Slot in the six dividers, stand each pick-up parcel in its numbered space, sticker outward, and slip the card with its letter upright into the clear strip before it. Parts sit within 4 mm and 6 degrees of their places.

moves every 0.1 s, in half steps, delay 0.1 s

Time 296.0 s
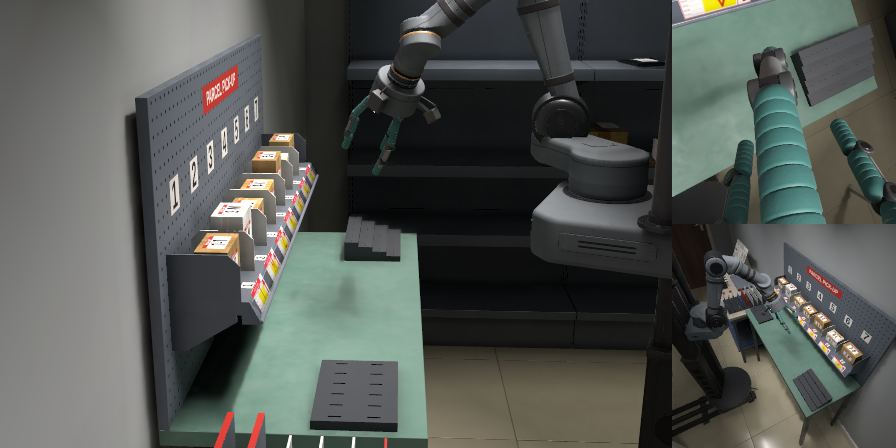C517 R516602718469585543472448581090e587507676

hold
hold
hold
hold
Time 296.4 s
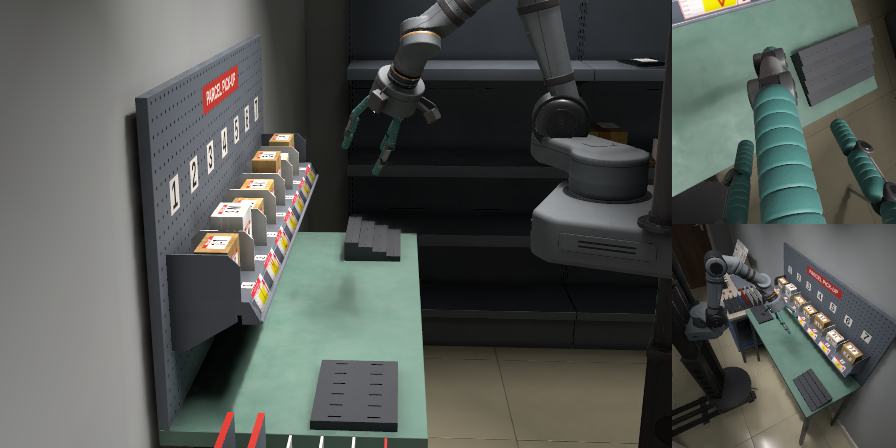C517 R516602718469585543472448581090e587507676

hold
hold
hold
hold
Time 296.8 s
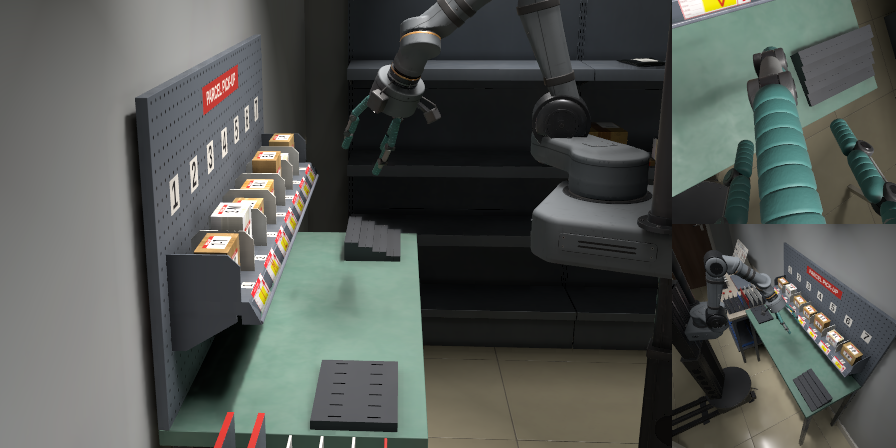C517 R516602718469585543472448581090e587507676

done
